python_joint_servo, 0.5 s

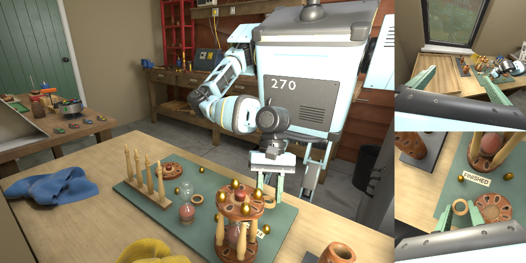R joints 83 7 -78 91 -135 83 47, 495 67 838, 30 18 -94, 52 -85 0, 36. L joints -31 42 89 132 -62 62 -26, 297 482 1145, 87 -37 -32, -38 -92 3, 110. Torso joints 438. Base. Camera 962 191 1230, -72 -57 -40, -62 79 -1
right.servo_j([1.445, 0.130, -1.364, 1.587, -2.360, 1.450, 0.821])
right.gripper.move(0.036)
left.servo_j([-0.533, 0.725, 1.553, 2.308, -1.083, 1.075, -0.456])
left.gripper.move(0.110)
torso.move(0.438)
base.move(0.000, 0.000, 0.000)

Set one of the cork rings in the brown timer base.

right.servo_j([1.426, 0.310, -1.317, 1.731, -2.353, 1.490, 0.887])
right.gripper.move(0.034)
